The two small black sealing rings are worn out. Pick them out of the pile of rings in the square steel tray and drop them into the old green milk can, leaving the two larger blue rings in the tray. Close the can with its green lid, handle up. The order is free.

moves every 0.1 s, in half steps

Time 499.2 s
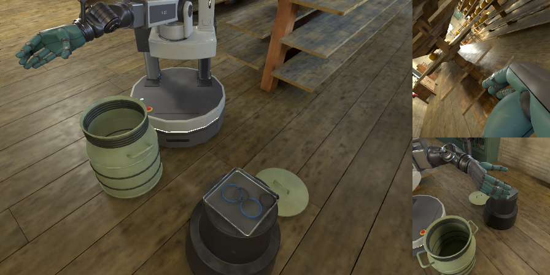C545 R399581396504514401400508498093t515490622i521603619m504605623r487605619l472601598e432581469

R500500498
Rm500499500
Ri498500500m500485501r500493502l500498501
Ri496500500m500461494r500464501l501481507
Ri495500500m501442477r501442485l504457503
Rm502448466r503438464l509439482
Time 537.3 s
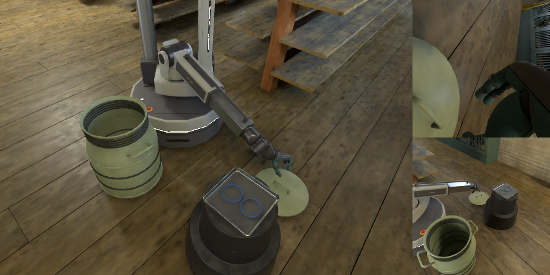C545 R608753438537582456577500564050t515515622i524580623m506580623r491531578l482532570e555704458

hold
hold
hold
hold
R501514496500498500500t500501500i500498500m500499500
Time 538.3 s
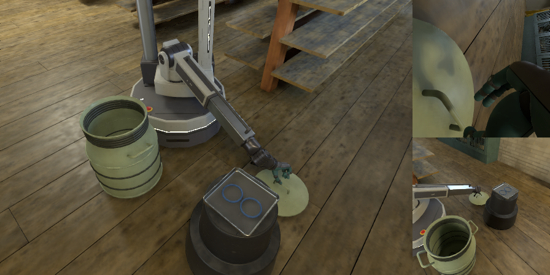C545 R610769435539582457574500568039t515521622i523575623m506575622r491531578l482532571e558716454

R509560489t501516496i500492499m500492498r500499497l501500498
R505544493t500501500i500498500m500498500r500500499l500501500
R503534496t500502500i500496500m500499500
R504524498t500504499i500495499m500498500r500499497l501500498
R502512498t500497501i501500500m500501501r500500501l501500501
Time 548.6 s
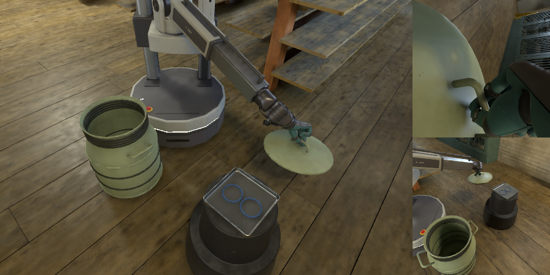C545 R612696433539582457574500568000t517548621i525554621m506546621r492529564l483531556e559645452

R498480500e500482500
hold
hold
hold
hold
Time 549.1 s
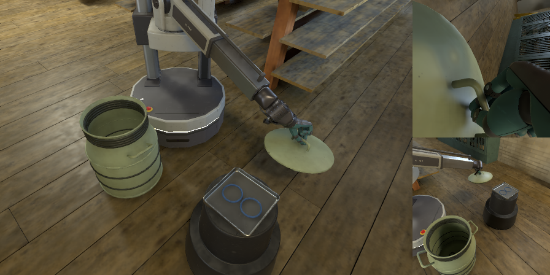C545 R612694433539582457574500568000t517549621i525554621m506546621r492529564l483531556e559644452

R490484503502500500500
R478472505504500500500
R463456507506502497500
R451444510506504497500
R437432514508504497500
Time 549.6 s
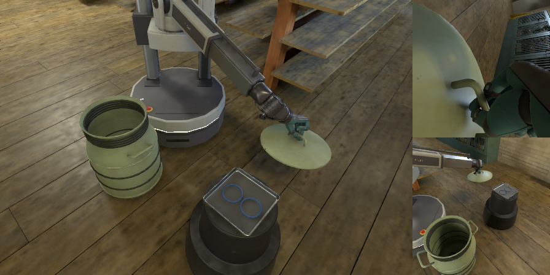C545 R605687435540582460574497567000t517549621i525554621m506546621r492529564l483531556e552638453

R427424513510504497500
R419420512510504497500
R411424511510506497500
R405430510508508497500
R400440509508508497500
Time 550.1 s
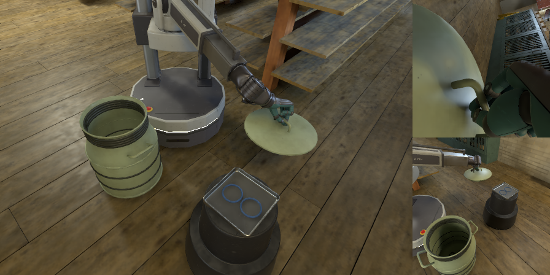C545 R584669438541584464577489563000t517549621i525554621m506546621r492529564l483531556e532623457

R396446507506508497500
R394454505504508498500
R389464502504508500500
R387472500504508500500
R387482498502510500500
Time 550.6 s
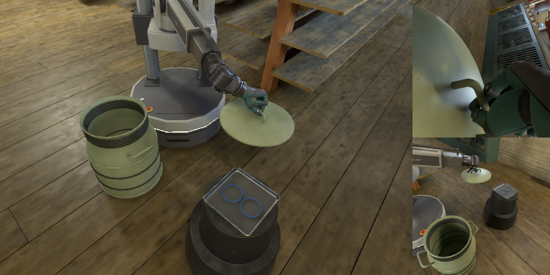C545 R556659439541584465581485556000t517549621i525554621m506546621r492529564l483531556e506615461

R385488496500510502500
R385492496500510502500
R383492497500510502500
R383492497502510502500
R384492494502510502500
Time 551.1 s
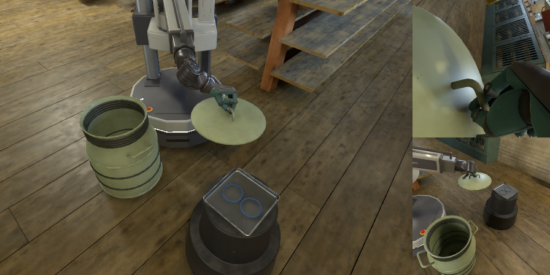C545 R527657438537584462586485549000t517549620i525554621m506546621r492529564l483531556e482613465

R384494494500510500500
R385494496500510500500
R383494497500510502500
R385492496500510502500
R387494496500510502500
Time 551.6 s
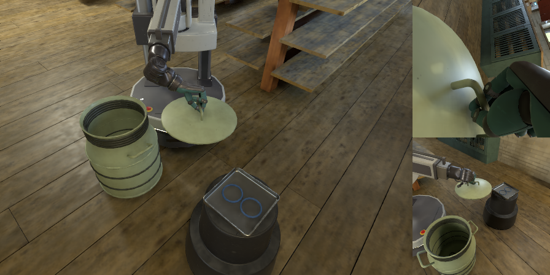C545 R497656437534584458590484541000t517549620i525554621m506546621r492529564l483531556e458612468

R387494498500510502500
R389496500500510502500
R391498502500510502500
R392498504502512502500
R394498507502512502500
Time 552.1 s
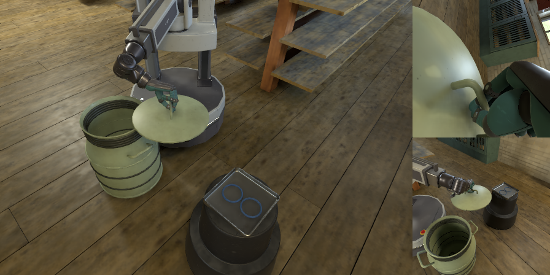C545 R469655437530584455593484533000t517549620i525554621m506546621r492529564l483531556e436612471

R397500511500514502500
R401502512500514502500
R405502516500514502500
R406502520500514502500
R408504524502516502500
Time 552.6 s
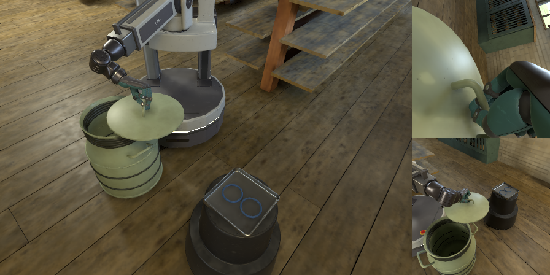C545 R444656441524584452596485522000t517549620i525554621m506546621r492529564l483531556e417613477

R413508527502516502500
R419510532500516500500
R422510536500518500500i494481492m497481487
R426510540500518502500
R429512541502518502500
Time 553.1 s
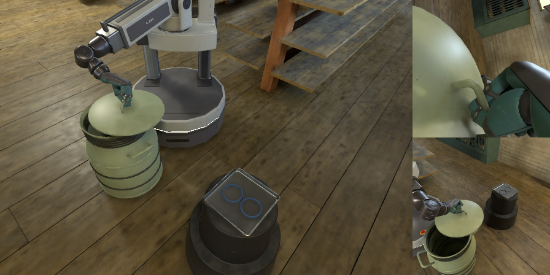C545 R423659449517584449598484507000t517549620i525554621m506546621r492529564l483531556e402615489

R429512541502520502500
R431512541502520502500
R435512540500518502500
R442510538500516502500
R455506528502512502500t504537473
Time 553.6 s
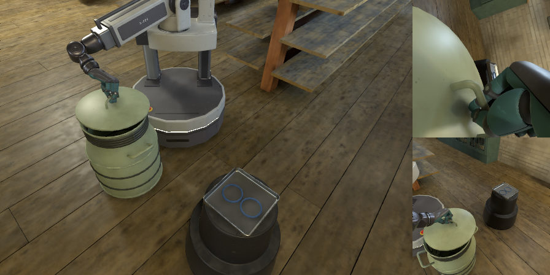C545 R405663460508584447598484491000t517549620i525554621m506546621r492529564l483531556e391618502

R470504518502508500500
R485500510
hold
R500496500500500502500
hold
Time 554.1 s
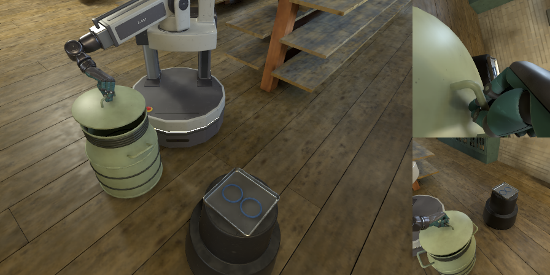C545 R401663462506584447598484487000t517549620i525554621m506546621r492529564l483531556e388619505

hold
R500502502504500498500
R499510506505500495500
R499516506505500495500t505537473i494481491
R499516506503500496500
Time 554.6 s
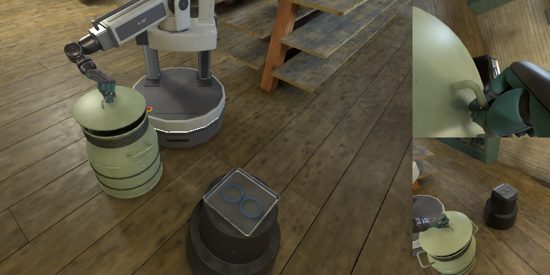C545 R401666463508585449598482487000t517549620i525554621m506546621r492529564l483531556e387621505

R500514502504500498500
R500514502
R500512500
R500510500
R500510500
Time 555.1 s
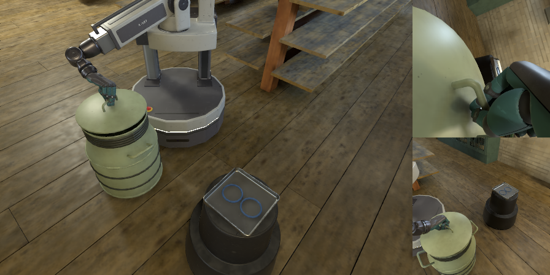C545 R401670464509586450597481486000t517549620i524555621m506545621r492529564l483531556e387624504

R500508500
R500506500
R500504500
hold
hold
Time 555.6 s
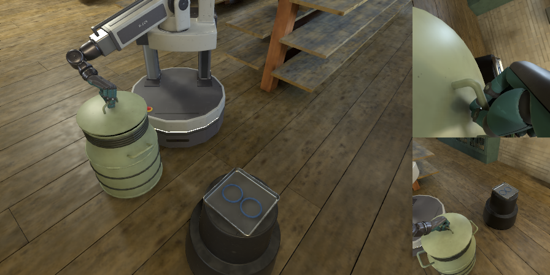C545 R401673464509586450597481486000t517549620i524555621m506545621r492529564l483531556e386626504

hold
R500500502
R500506502
R498508500
R498508500
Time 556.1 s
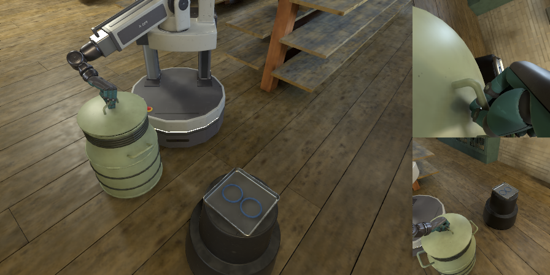C545 R401674464510586450597481486000t517549620i524555621m506545621r492529564l483531556e386628504

R500508500
R502510498
R502510498
R500508496
R500510496
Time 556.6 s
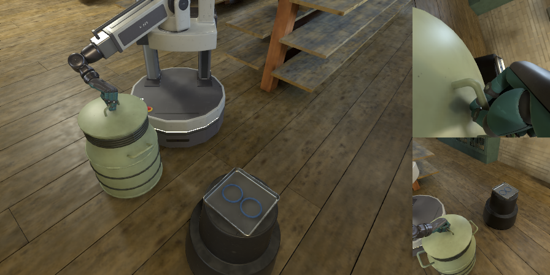C545 R401677464509586450597481487000t517549620i524555621m506546621r492529564l483531556e386630504

R499510494
Rm497482488
Rm497482487
R497510494
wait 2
R499514494
R501518494
R501522494t505535475m498483489
R501524494i496481492
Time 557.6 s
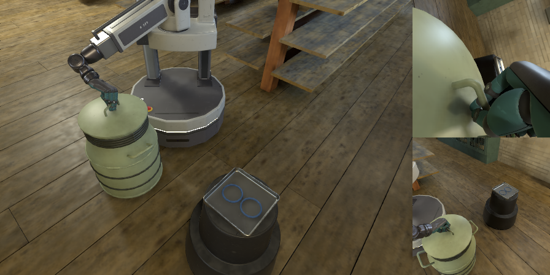C545 R401677464511586450597480487000t516549620i523554621m506545621r492529564l483531556e386630504

hold
R499524492
R499524492
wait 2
R499512494i497480491
R500502498
R500494500
R500488500i497479491
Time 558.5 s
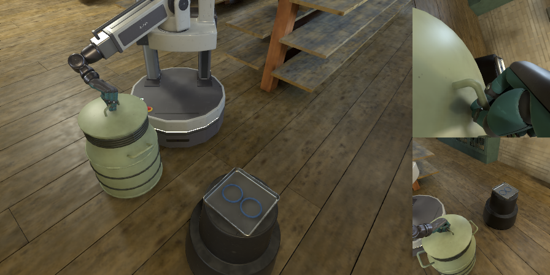C545 R401677464510586450597481486000t516549620i522556621m505545621r492529564l483531556e387630504

R500488500
hold
hold
hold
Rm498483488
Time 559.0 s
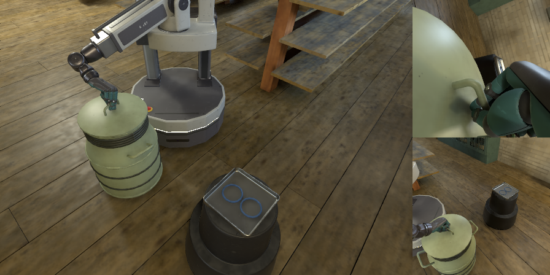C545 R401676464509586450597481486000t517549620i523555621m505545621r492529564l483531556e387629504

hold
R500498500
hold
hold
hold
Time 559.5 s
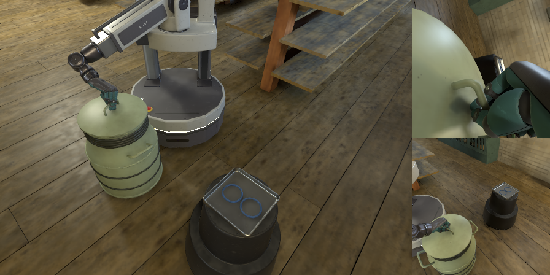C545 R401676464509586450597481486000t517549620i523555621m506545621r492529564l483531556e387629504

R500486500
R500474500
R500464500
R498464500
R498476500
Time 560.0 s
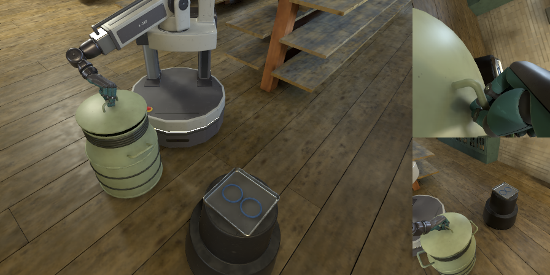C545 R401671464509586450597482486000t517549620i523555621m506545621r492529564l483531556e387624505

R500494500
R500510500
R500522500m498484489
R500524500
R500522502
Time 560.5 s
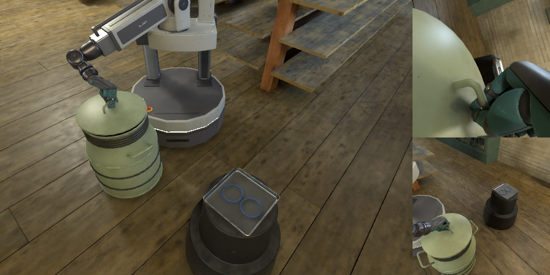C545 R401674464510586450597481486000t517549620i523555621m506545621r492529564l483531556e386627505

R500520500500500500500
R500518498
R500518498
R500518496
R499522494
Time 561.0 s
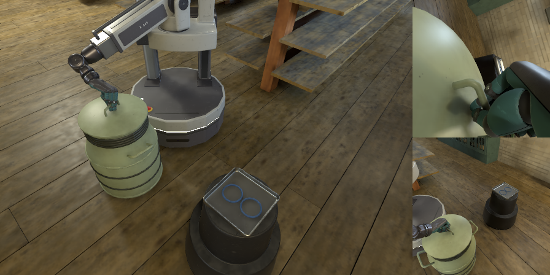C545 R401677464510586450597480487000t516550620i523555621m506545621r492529564l483531556e386631504

R499526494i496480491
hold
R499528494
R500498500500500500500
hold
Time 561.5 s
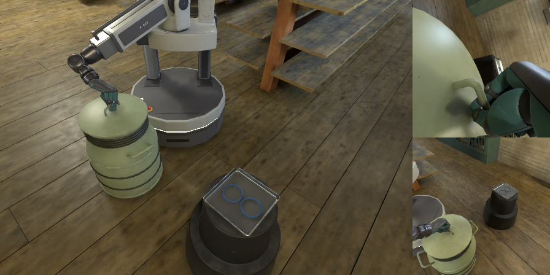C545 R401677464512586450597479487000t517549620i524555621m506545621r492529564l483531556e386631504

R500500498500500502500
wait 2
R500504498t502523487i497488496m499490494
Rt500504498i499498499m500498499r500500499
Rt500499500i500501500m500501500r500500501
Rr499500500
Rt500499500i500501500m500501500r500500499
Ri500501500m500501500r500500499
Rt500495500i500504501m500505500
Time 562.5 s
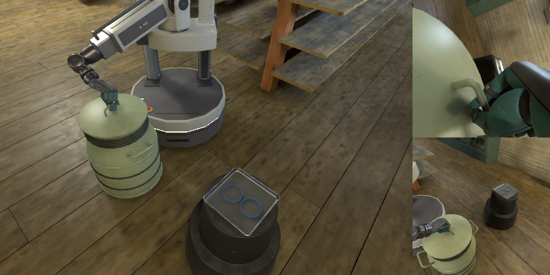C545 R401677464511586450597479487000t517548620i525557622m506547621r492529564l483531557e386631504

Rt499488501i500508501m500514501r500501504l500501504
Rt498482501i500512501m500521501r500501506l500500506
Rt497479502i500516500l500500509
Rt498475503i499513500m500513501r500500506l500499508
Rt500474502i499507499m501508501r499500505l500501507
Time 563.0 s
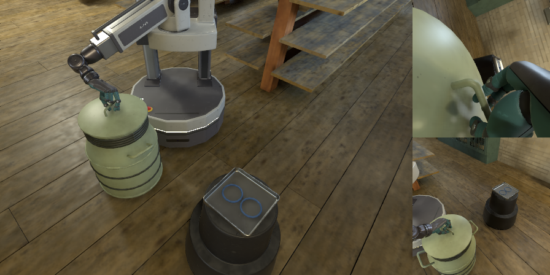C545 R401677464511586450597480487022t514534619i524573623m506568622r492530572l482531565e386631504

Rt501476502i499501500r499500504l500501506
Rt503479502i500498500r499501503l500502504
R500498500t505481501i500501500m500504500r500501502
R500482500t507483501i500501500
R496460497t508480500i500508500m500510500r500501501
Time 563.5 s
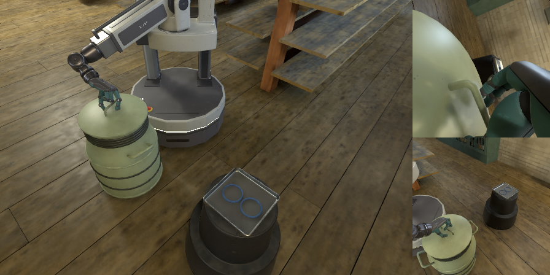C545 R401675464510586450597480487052t515508621i524576623m506575623r491531578l482532570e386629504

R489434493t502495500
R480416486t499502501i500510500m500510500
R469408478t497505501i500509500m500509500
R458404471t498502501i500508500m500508500
R456404471t499496500i500508499m500508500
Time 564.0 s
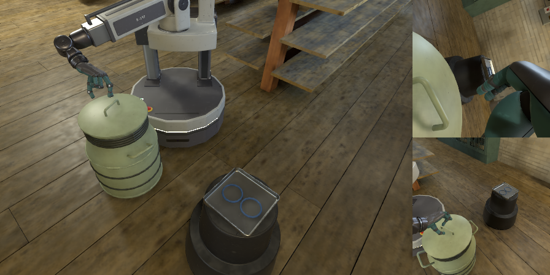C545 R395654460511586450597480486070t515504622i524589623m507589623r491532578l482533570e381612501

R463416474t500498500i500503499m500503500
R471438479t500496500i500505499m500505500
R482460484t500494500i500506499m500507500
R493482493t500491500i500509498m500510500
Rt500491500i500507498m500508500
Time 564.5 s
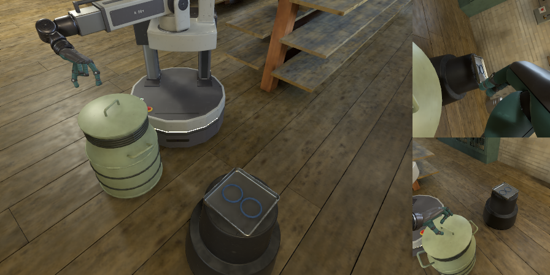C545 R389640456511586450597480487087t515497622i524598621m507599623r491532578l482533570e375600497

R500502498
hold
hold
hold
hold
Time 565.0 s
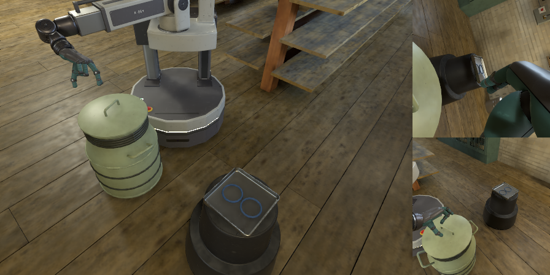C545 R389640456511586450597480487093t515491622i524602620m507604623r491532578l482533570e375600497

hold
hold
hold
hold
hold
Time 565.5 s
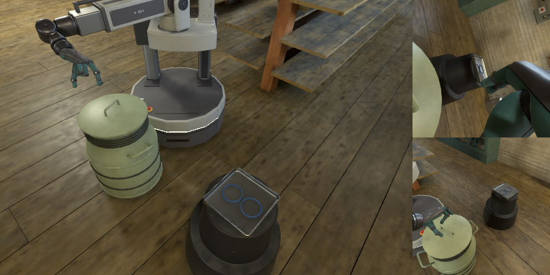C545 R389640456511586450597480487093t515491622i524602620m507604623r491532578l482533570e375600497

done
